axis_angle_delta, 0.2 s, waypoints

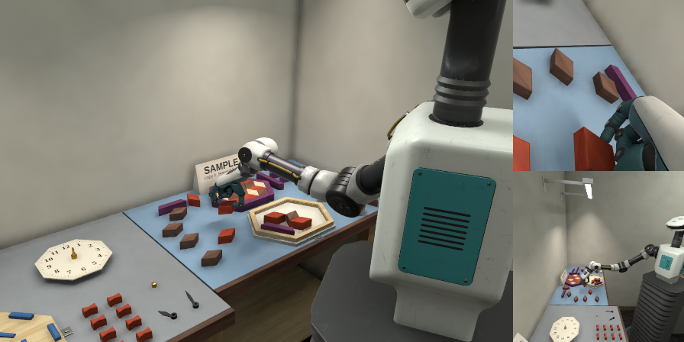R 559 -488 71, 1 0 -100, 100 6 0, 19, tips 17 23 106, 17 69 108, 6 45 63, -10 42 56, -22 41 51. Base. Camera 30 646 730, 33 -86 -39, -93 -37 2

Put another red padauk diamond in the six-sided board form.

position: -3.9 -4.3 0.4; rotation: 0.01 0.01 -1.00 9.5; gripper: 0.4; thumb: 0.0 0.5 -0.2; index: 0.1 -0.7 -0.2; middle: 0.0 0.0 0.0; ring: 0.0 0.0 0.0; little: 0.0 0.0 0.0
base: 0.0 0.0 0.0
